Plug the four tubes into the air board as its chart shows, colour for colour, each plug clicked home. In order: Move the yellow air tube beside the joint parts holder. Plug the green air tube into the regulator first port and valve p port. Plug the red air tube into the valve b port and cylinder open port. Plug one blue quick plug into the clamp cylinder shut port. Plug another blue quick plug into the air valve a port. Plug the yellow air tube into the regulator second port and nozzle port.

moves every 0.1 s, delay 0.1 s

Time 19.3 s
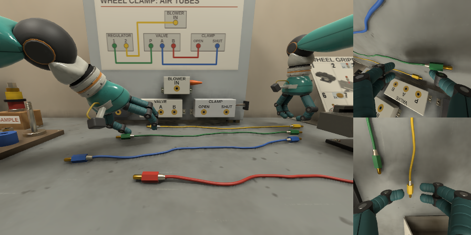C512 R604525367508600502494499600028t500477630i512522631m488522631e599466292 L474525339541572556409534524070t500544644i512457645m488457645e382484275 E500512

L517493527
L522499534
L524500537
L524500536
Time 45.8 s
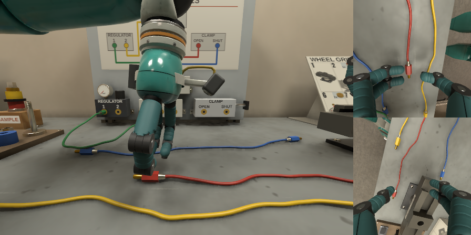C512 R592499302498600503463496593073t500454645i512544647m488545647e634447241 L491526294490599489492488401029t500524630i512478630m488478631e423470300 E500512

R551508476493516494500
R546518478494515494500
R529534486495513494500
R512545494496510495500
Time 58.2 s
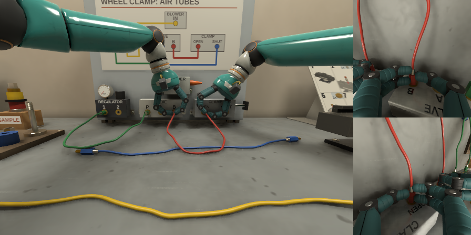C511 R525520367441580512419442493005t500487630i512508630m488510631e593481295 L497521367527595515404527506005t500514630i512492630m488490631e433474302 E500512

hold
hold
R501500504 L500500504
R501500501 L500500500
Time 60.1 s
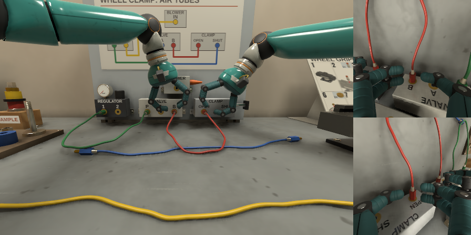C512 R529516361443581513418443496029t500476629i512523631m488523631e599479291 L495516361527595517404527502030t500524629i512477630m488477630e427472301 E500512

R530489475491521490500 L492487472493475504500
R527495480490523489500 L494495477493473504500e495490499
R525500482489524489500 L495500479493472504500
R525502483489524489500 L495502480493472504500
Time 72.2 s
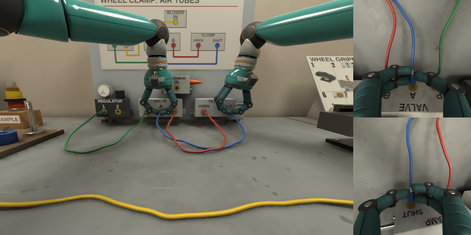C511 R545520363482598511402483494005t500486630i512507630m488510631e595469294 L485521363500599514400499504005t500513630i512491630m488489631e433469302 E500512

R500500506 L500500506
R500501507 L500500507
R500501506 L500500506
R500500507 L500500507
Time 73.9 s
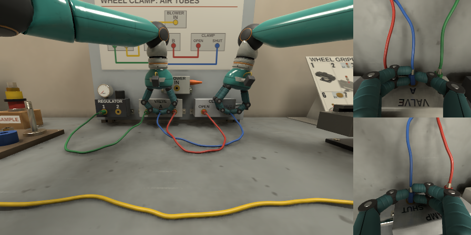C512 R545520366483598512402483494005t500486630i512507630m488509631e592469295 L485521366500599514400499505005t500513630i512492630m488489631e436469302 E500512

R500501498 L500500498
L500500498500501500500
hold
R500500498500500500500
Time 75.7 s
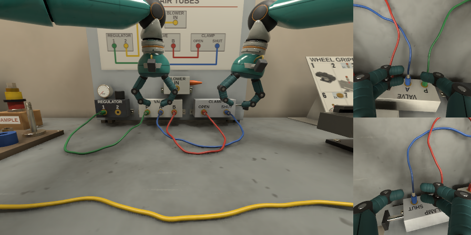C512 R548511353486598512401485507029t500476630i512522631m488522631e603463289 L482512352498599514400499492029t500524630i512478631m488477630e424464300 E500512

R507500450494529496500 L473500449497470501500
R507503449494529496500 L472503448496470501500
R507505447494529496500 L472506446496470501500e466499484
R507507445494529496500 L471508446496470501500e466498482
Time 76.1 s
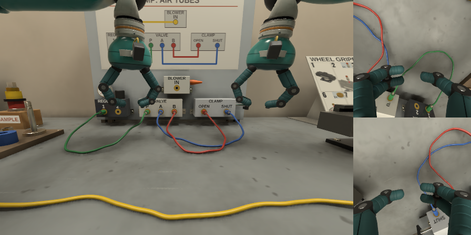C512 R551510331496599510412492547029t500477630i512522631m488522630e613459281 L470511330492599508412497452029t500524630i512478631m488478631e408464295 E500512

R507509445494529496500 L471510446496471501500e466501480
R508511444494529496500 L472511446496472501500e469500479
R508511444494529496500 L472510447496472501500
R508512445494529496500 L471512447496472501500
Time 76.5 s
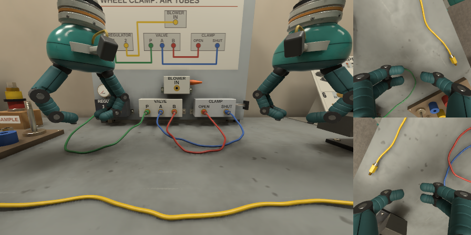C512 R554514307504600503440501580029t500477630i512522631m488522630e619457274 L458515306489599501441494420029t500524630i512478631m488478631e393463286 E500512

R510514451494528496500 L470515451496472501500
R513517459495526496500e510497485 L471518458497473501500
R515519475496520497500e509501486 L475519474497479501500
R514517491497513498500e508502489 L482517490498486500500
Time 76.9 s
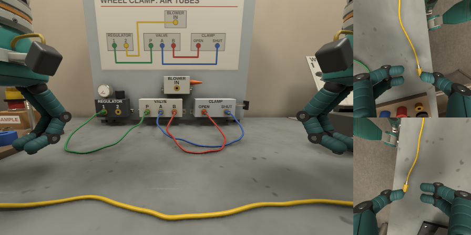C512 R559520285509599493477509597029t500477630i512522631m488522630e624457268 L446521285489599492478490403029t500524630i512478631m488478631e379463273 E500512

R508511498e504503495 L490512498498493500500
R503503501
R500501500500500500500
hold
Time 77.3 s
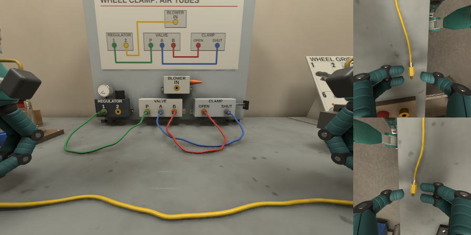C512 R563525283510599489489512599029t500477630i512522631m488522630e626457265 L441526282490599488491488401029t500524630i512478631m488478631e375463267 E500512

hold
R500503501500503500500 L500504500500498500500
R500508501500506500500 L501508499500497500500
R500513500500506500500 L501512498500497500500
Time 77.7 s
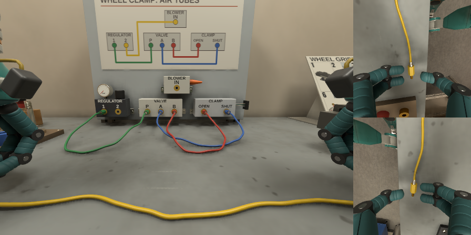C512 R563525283510599489491512599029t500477630i512522631m488522630e626457265 L441526282490599489492488401029t500524630i512478631m488478631e375463268 E500512

R500516500500504500500 L500515499500498500500
R500514500500502500500 L500514500
R500510500 L500510500
R500505500 L500505500
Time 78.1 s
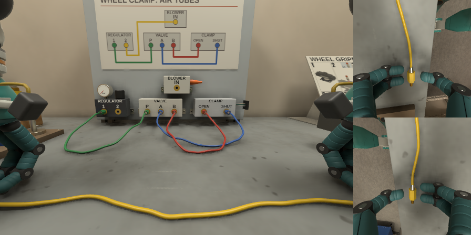C512 R563531283509599488497512599029t500477630i512522631m488522630e626460266 L441532281491599488495488401029t500524630i512478631m488478631e375466268 E500512

L500502499
R500501500
hold
Rt500504500i500496500m500496500 L500501500t500496500i500503501m500504500
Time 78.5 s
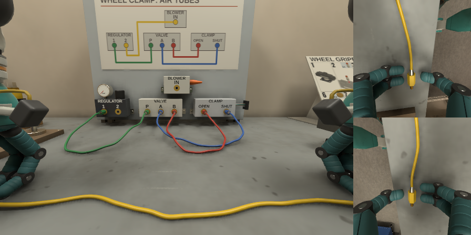C512 R563532283509599488497512599028t500477630i512522630m488522630e626461266 L441533281491599488495488401029t500524630i512478630m488478631e375467268 E500512

Rt500505500i500495500m500495500 Lt500495500i500504501m500505500
Rm500495500 Li500504501m500505500
Rt500503500i500496500m500495500 Lt500497500i500504501m500505500
Rt500502500i500496501m500495500 Lt500497500i500504501m500505500
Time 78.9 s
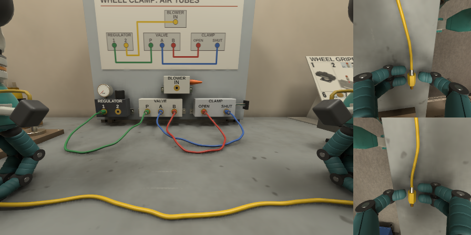C512 R563532283509599488497512599019t500481630i512517630m488518630e626461266 L441533281491599488495488401020t500519630i512482630m488483631e375467268 E500512

Rt500503500i500496501m500495500 Lt500497500i500504501m500505500
Rt500503500i500496500m500495500 Lt500497499i500505500m500505500
Rt500504500i500495500m500495500 Lt500496499i500505500m500505500
Rt500504500i500495500m500495500 Lt500496500i500505500m500505500
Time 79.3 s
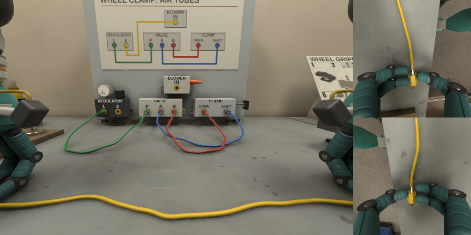C512 R563532283509599488497512599011t500484630i512513630m488512631e626461266 L441533281491599488495488401011t500516630i512487630m488488631e375467268 E500512

Rt500499500i500495500m500500499 Lt500501500i500504501m500500499
Ri500495500m500501499 Lt500500499i500499500m500501499
Rt500504497i500498498m500496498 Lt500496498i500502499m500504498
R499499500m500496499 L500499500
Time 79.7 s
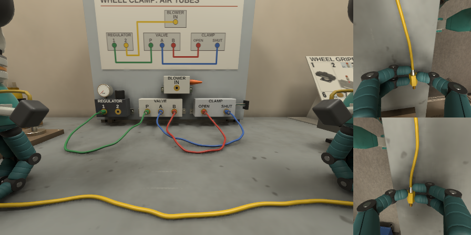C512 R563532283509599488497512599009t500484630i512508631m488511630e626461266 L441533281491599488495488401009t500516629i512490630m488489631e375467268 E500512

R499489500500499500500i500499498 L500489500500501500500
R498478502501496501500 L500478502500503500500
R492466507502491502500t500504498m500496499 L501469508500508500500t500496498i500503499m500504499
R485459514503486503500t500505498i500497499m500496498 L502465516500513501500t500495497i500504498m500505498
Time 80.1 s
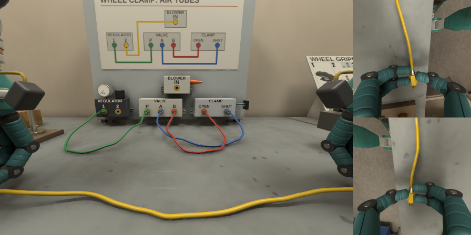C512 R562526284509599490493511599007t500485629i512509630m488510630e626459266 L441527282490599489491488401008t500514630i512490631m488490631e375465268 E500512

R475461522504481504500m500495498 L503470525500518501500
R467467529505478505500t500506497i500496498 L504477531499521501500e512492515
R464470531505477505500 L504481534499522501500t500493496i500505497m500506497
R464470531505476505500t500507496i500495498m500494497e474492526 L504482535500522501500
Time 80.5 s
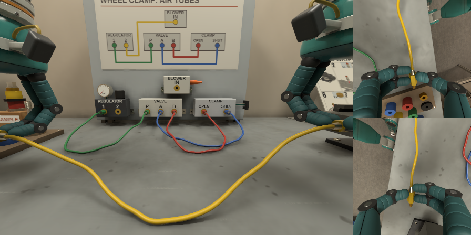C512 R550510294504600498464503593006t500486630i512509630m488510631e620455273 L442515293487599491464487407007t500514630i512490631m488490631e379460272 E500512

R464471531506476505500 L504484535500522501500
R463471532506476505500t500508495i500495497m500493496 L504483535500522501500t500492495i500506497m500507496e515488513
R463472533506477505500 L504484535500522501500e515483511
R464474533506477505500t500509495i500494497m500492496 L504485536500523500500e515484510
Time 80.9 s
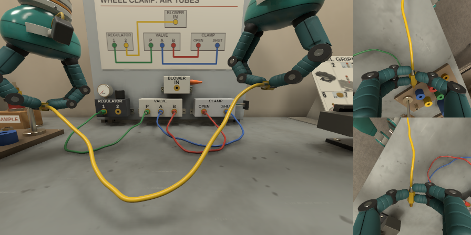C512 R534497308496600506433493574006t500486630i512508630m488510631e608452284 L444507309483598495437485424007t500514630i512491630m488490631e386458279 E500512

R465481537506476506500 L504493539500524500500t500490495i500506497m500509496e516493512
R466490542506476506500t500510494i500493496m500491496 L503502542500525501500e517502514
R468498546506476505500 L503511543500525501500t500489493i500507496e516509514
R469504548506477505500t500511493i500492495m500490495 L503516544500525501500t500489493i500508496m500510495e517510514
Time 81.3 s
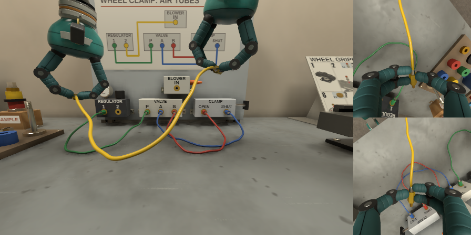C512 R518490325485598510413482546006t500486630i512508630m488510631e595452292 L445506326482598500414484451006t500514630i512491630m488490631e393455285 E500512

R470508548506477506500 L503519544500525501500e518511514
R471509548506478506500t500513492i500491495m500489494 L503518544500525501500t500488492i500509495m500511494e519511513
R475511546506479505500 L503520543501523500500e518513512
R479514543505482504500 L502522540501520500500t500487492i500509495m500512494e518512511
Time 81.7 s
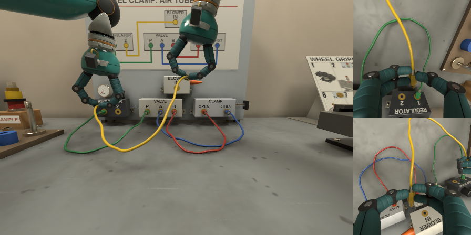C512 R505493346474596510405473513006t500486630i512508630m488510631e581457298 L446513345482598506403483486006t500514630i512492630m488490631e401459291 E500512

R487517533504487503500t500514491i500490494m500488493 L501522530500515501500t500486491i500510494m500513493e515511508
R495513521503492502500 L501515520501509500500
R500509510 L500509509501504500500t500485490i500511494
Rt500515490i500489493m500486492 L500503502
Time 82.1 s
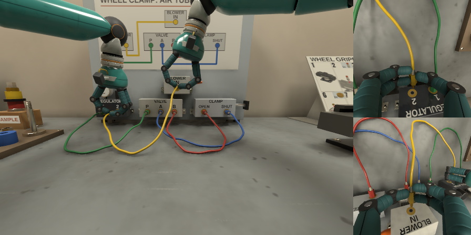C512 R501499358469595509405469494006t500486630i512508630m488510631e570461301 L446521357483598509402483504006t500514630i512492630m488490631e408464295 E500512

Lt500484489i500511493m500514492
Rt500516489i500488493
R500500501 Lt500483488i500512492m500515491
R500500505499500500500 L500500503501501500500
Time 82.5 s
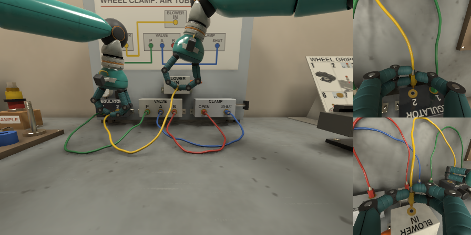C512 R501499358469595510405469494006t500486630i512508631m488510631e570461301 L446521357483598510402482505006t500514630i512492630m488490631e408464295 E500512

R499500509497499500500 L500499506502503500500
R499501510497499500500 L500499506
R499501508 L500499506501501500500
R500500506 L501500506
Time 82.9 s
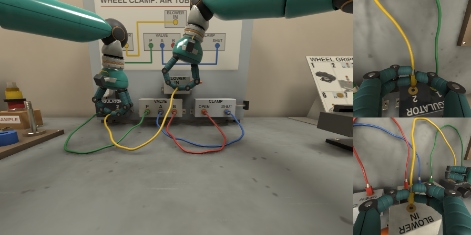C512 R500500362469595506405469495005t500486630i512508631m488510631e566461302 L446521360483598512402482507005t500514630i512492630m488490631e409464295 E500512

R500500505 L501500505
R500500503 L500500503
hold
hold
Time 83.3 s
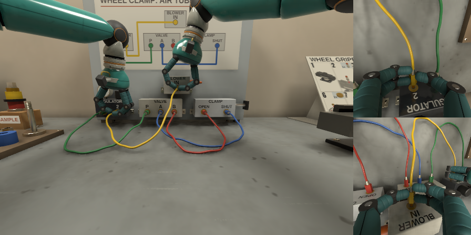C512 R500500363469595506405469495005t500486630i512508631m488510631e563461302 L446521361483598512402482507005t500514630i512492630m488490631e410464296 E500512

R500500501 L500500501
R500500503 L500500502
R500500504 L501500503
R500500505 L500500504
R500500506 L500500505
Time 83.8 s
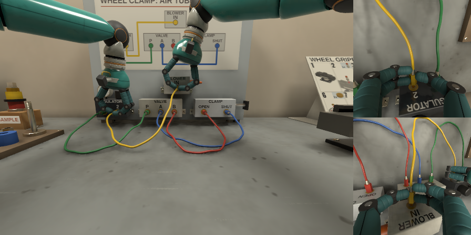C511 R500500364469595506405469495005t500486630i512508631m488510631e562461302 L446521362483598512402482507005t500514630i512492630m488490631e411464296 E500512

R500500506 L500500506
R500500506 L500500506
R500500507 L501500506
R500500508 L501500507
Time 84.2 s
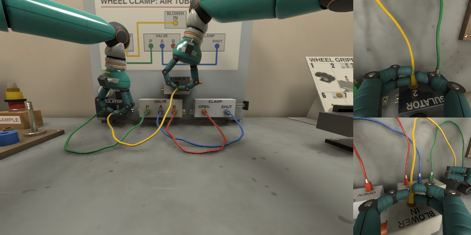C511 R500500365469595506405469495005t500486630i512508631m488510631e560461303 L446521364483598512402482507005t500514630i512492630m488490631e412465297 E500512

R500500509 L500500508
R500501511 L500500509
R500501511t500517488i500487492m500485491 L500500510
R500501510 L500500510
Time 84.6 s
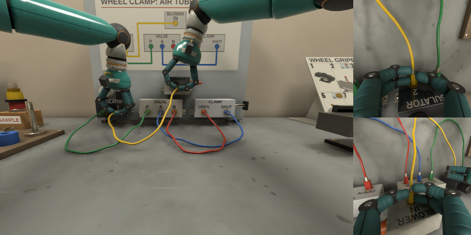C511 R500500367469595506405469495005t500486630i512508631m488510631e558460303 L446521365483598511402482507005t500514630i512492630m488490631e414465298 E500512

hold
hold
hold
R500501505 L501500503
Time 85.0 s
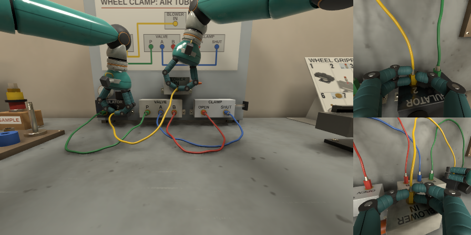C511 R500500367469595506405469494005t500486630i512508631m488510631e557460303 L446521366483598512402482507005t500514630i512492630m488490631e414465298 E500512

R500501502 L500500500
R500501499 L500500499
R500501498 L500500498
R500501498 L500500498
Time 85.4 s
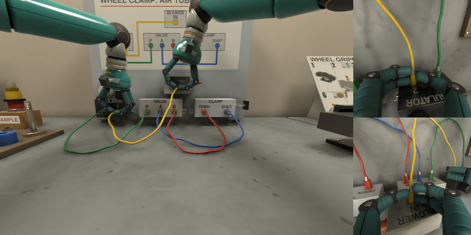C512 R500499366469595507405469495005t500486630i512508631m488510631e560460302 L446521365483598512402482507005t500514630i512492630m488490631e413465297 E500512

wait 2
Rt500514490i500490493m500488493 Lt500486490i500509494m500512493
R500500499t500502497i500504498m500502498 L501499499t500498496i500496499m500499498
Rt500486500i500515500m500515500 Lt500513501i500484501m500485500
Rt500480502i500520501m500521501 Lt500520501i500478502m500478501
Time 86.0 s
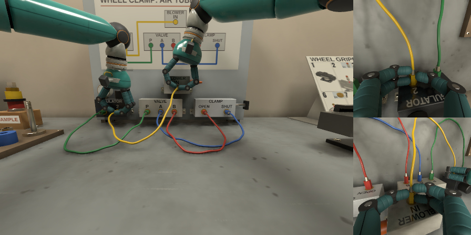C512 R501500366469595506405469495007t500486629i512509630m488511630e560460302 L446521365483598512402482507007t500514630i512490630m488489630e413465297 E500512

R500499500t500479503i500522502m500521501 L500498499t500520501i500478501m500479501
R501497499t500489502i500514501m500512501 L500497499t500511500i500487500
R504489493t500496500m500505500 L501491494i500494500m500495500
R507481484500500499500 L502484487t500501500
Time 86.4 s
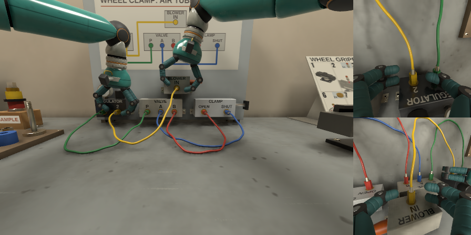C512 R501499365469595506405469495049t500465632i512531632m488532632e560460302 L447520364483598512402482507049t500534630i512468631m488468631e413464297 E500512

R511477469501501496500t500501499e532487495 L500475476501500499500t500499500
R514479456502502493500t500501499 L496471466501499497500e470483484
R515487446503502490500 L489472458501498495500e462483478
R513495442503502487500 L485476455501497494500
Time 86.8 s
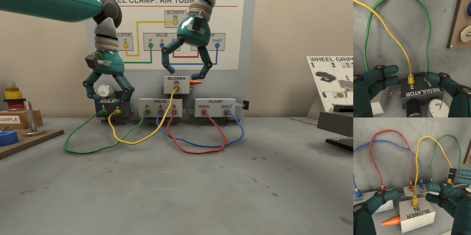C512 R506490351476597510403476496049t500466631i512533631m488533632e573456300 L446509353486598514401485506049t500534630i512467632m488467632e405459293 E500512

R513500442504503486500 L481480453501497494500
R512498447504503487500 L481480454501497493500
R510500459502502490500 L482482456501497493500
R507500472501501493500 L484484460501498494500
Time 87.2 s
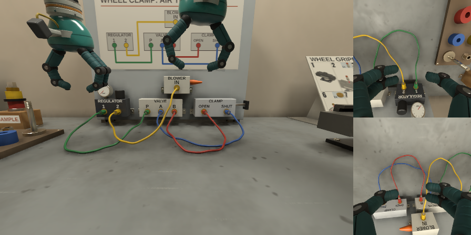C512 R512489327495598517400495499049t500466630i512533631m488533632e583451297 L439500333495598517400494501049t500534630i512467632m488467632e387454279 E500512

R504500486500501496500 L487487469500498496500
L492491479500499497500
R500501500 L496496490
hold
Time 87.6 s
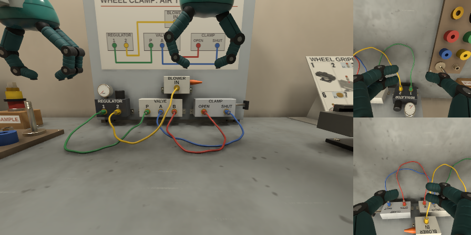C512 R513489322500598518400500500049t500466630i512533631m488533632e584449296 L434495321500598518400500499049t500534630i512467632m488467632e377451267 E500512

hold
L500500500
hold
hold
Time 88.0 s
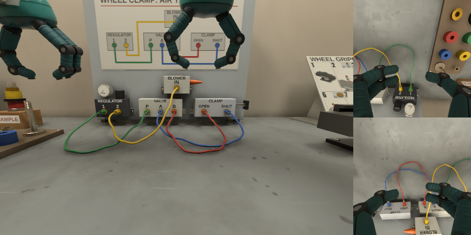C512 R513489322500598518400500500049t500466630i512533631m488533632e584449296 L434495320500598518400500499049t500534630i512467632m488467632e376451266 E500512

hold
hold
hold
hold
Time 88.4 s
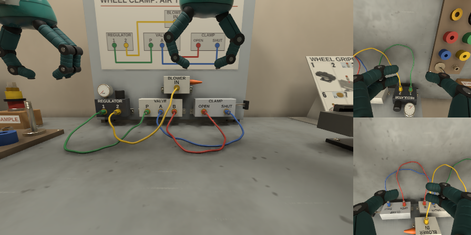C512 R513489322500598518400500500049t500466630i512533631m488533632e584449296 L434495320500598518400500499049t500534630i512467632m488467632e376451266 E500512

hold
hold
hold
hold
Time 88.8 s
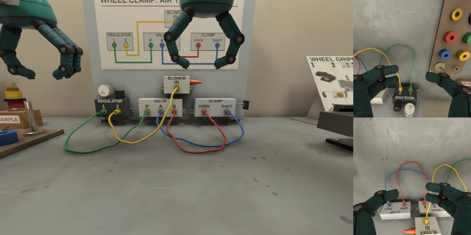C512 R513489322500598518400500500049t500466630i512533631m488533632e584449296 L434495320500598518400500499049t500534630i512467632m488467632e376451266 E500512

done
